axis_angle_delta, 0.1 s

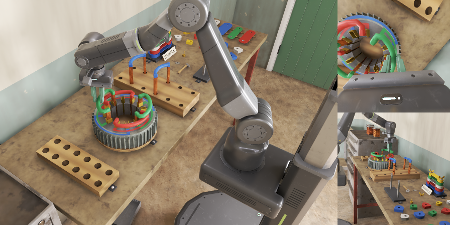R 601 162 148, 2 2 -100, 86 50 3, 15. Base. Camera -65 776 891, 37 -64 -67, -84 -54 5

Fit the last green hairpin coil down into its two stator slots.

position: 0.0 0.0 -1.1; rotation: -0.09 0.12 -0.99 0.5; gripper: 2.7
base: 0.0 0.0 0.0
